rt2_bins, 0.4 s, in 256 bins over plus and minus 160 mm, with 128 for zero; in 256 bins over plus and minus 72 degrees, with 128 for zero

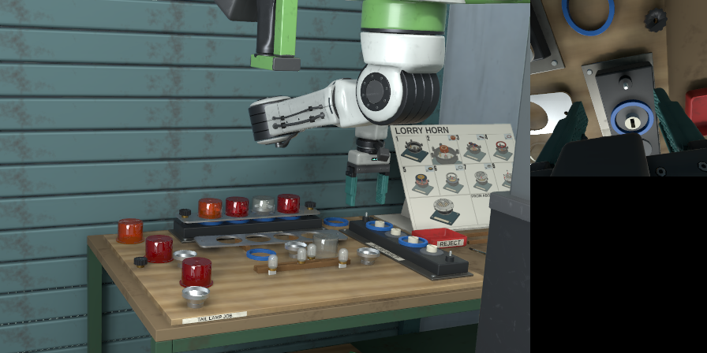R 793 -249 101, 2 0 -100, 0 -100 0, 77. Base. Camera -745 737 511, 89 -41 -20, -41 -91 5

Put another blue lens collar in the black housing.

0 189 139 121 128 129 128 39 128 128 128
